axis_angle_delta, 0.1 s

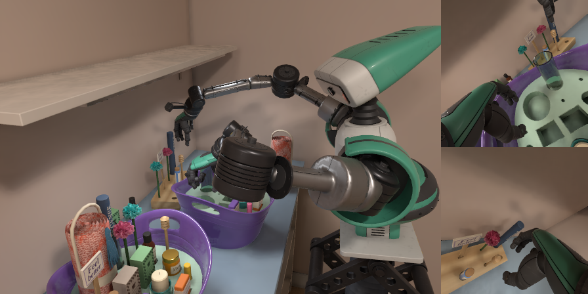R 677 -235 224, 0 -1 -100, 76 -65 1, 48, tips 15 15 125, 24 78 126, 6 78 126, -10 40 66, -22 39 60. L 475 55 198, 5 -2 -100, -99 10 -5, 48, tips 15 -15 124, 24 -78 126, 7 -79 125, -10 -41 66, -21 -39 59. Base. Camera 135 889 684, 30 -88 -37, -95 -32 -2

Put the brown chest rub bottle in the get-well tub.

right gripper: 4.8; thumb: 0.0 0.0 0.0; index: 0.0 0.0 0.0; middle: 0.0 0.0 0.0; little: 0.0 0.0 0.0
left position: 5.7 -0.5 0.9; rotation: -0.10 -0.56 -0.82 5.3; gripper: 4.8; thumb: 0.0 0.0 0.0; index: 0.0 0.0 0.0; middle: 0.0 0.1 0.0; ring: 0.0 0.0 0.0; little: 0.0 0.0 0.0
base: 0.0 0.0 0.0
